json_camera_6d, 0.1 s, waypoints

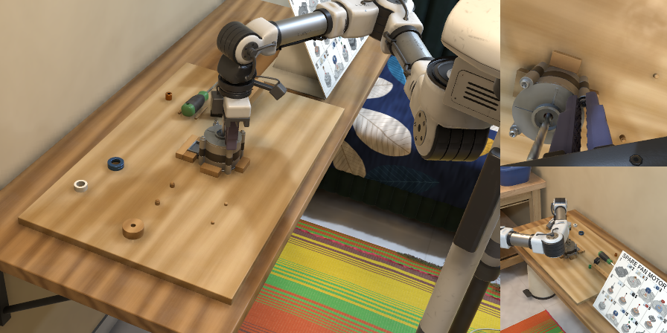R -39 -51 1386, -9 79 60, 15 61 -78, 8. Base. Camera 898, 9 -79 -60
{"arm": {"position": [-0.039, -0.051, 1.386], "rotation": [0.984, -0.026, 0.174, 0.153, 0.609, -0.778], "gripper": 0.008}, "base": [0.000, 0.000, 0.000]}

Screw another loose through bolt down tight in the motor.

{"arm": {"position": [-0.040, -0.051, 1.386], "rotation": [0.925, 0.293, -0.241, -0.367, 0.538, -0.759], "gripper": 0.000}, "base": [-0.001, 0.000, 0.000]}
